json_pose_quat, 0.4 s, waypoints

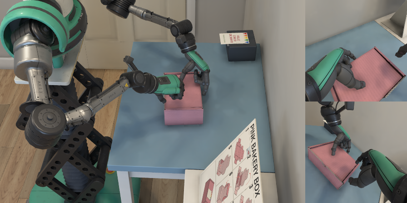R 410 -121 988, 15 26 -96, 88 40 24, 32, tips 15 14 124, 15 79 125, 7 43 75, -10 40 66, -21 39 60. L 477 -8 926, -28 -46 -84, -96 21 20, 54, tips 14 1 124, 15 -92 126, 7 -44 74, -10 -40 66, -22 -39 60. Base. Camera 493 -1341 2080, -9 73 -67, 100 8 -5
{"right": {"position": [0.410, -0.121, 0.988], "rotation": [0.005, -0.528, -0.836, -0.149], "gripper": 0.032, "thumb": [0.015, 0.014, 0.124], "index": [0.015, 0.079, 0.125], "middle": [0.007, 0.043, 0.075], "ring": [-0.010, 0.040, 0.066], "little": [-0.021, 0.039, 0.060]}, "left": {"position": [0.477, -0.008, 0.926], "rotation": [0.266, 0.624, -0.730, 0.088], "gripper": 0.054, "thumb": [0.014, 0.001, 0.124], "index": [0.015, -0.092, 0.126], "middle": [0.007, -0.044, 0.074], "ring": [-0.010, -0.040, 0.066], "little": [-0.022, -0.039, 0.060]}, "base": [0.000, 0.000, 0.000]}

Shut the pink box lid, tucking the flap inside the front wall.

{"right": {"position": [0.408, -0.120, 0.988], "rotation": [0.006, -0.528, -0.836, -0.149], "index": [0.015, 0.080, 0.125], "little": [-0.021, 0.039, 0.059]}, "left": {"position": [0.477, -0.006, 0.922], "rotation": [0.265, 0.623, -0.731, 0.088], "gripper": 0.039, "thumb": [0.013, -0.004, 0.125]}, "base": [0.001, 0.000, 0.000]}
